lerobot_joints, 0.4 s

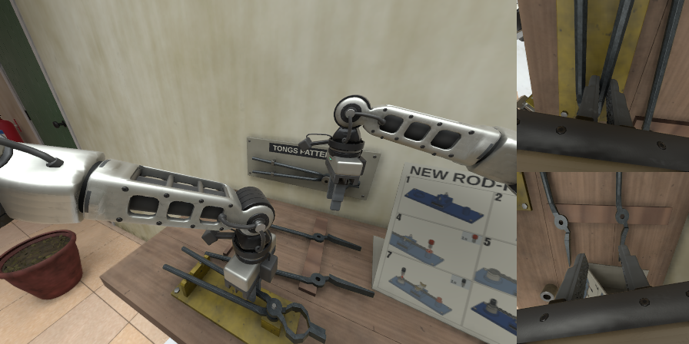R joints 113 69 -95 106 -77 103 -20, 398 -335 1012, 0 0 -100, 85 -52 0, 40. L joints 109 -7 -112 92 -70 66 -49, 341 -102 874, 0 0 -100, 64 -77 0, 11. Torso joints 349. Base. Camera 126 -32 1255, 85 -32 -42, -35 -94 0
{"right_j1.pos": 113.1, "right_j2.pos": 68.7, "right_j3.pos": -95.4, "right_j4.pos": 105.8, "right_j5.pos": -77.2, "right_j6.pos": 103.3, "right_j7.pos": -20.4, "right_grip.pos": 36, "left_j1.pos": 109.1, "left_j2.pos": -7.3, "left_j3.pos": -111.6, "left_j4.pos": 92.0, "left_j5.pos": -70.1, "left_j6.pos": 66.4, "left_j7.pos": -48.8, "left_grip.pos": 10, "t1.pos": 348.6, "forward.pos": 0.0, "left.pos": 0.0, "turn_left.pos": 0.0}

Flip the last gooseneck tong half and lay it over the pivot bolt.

{"right_j1.pos": 113.1, "right_j2.pos": 68.7, "right_j3.pos": -95.4, "right_j4.pos": 105.8, "right_j5.pos": -77.2, "right_j6.pos": 103.3, "right_j7.pos": -20.4, "right_grip.pos": 36, "left_j1.pos": 109.1, "left_j2.pos": -7.2, "left_j3.pos": -111.8, "left_j4.pos": 92.2, "left_j5.pos": -70.4, "left_j6.pos": 66.4, "left_j7.pos": -48.6, "left_grip.pos": 0, "t1.pos": 348.6, "forward.pos": -0.2, "left.pos": 0.0, "turn_left.pos": 0.0}
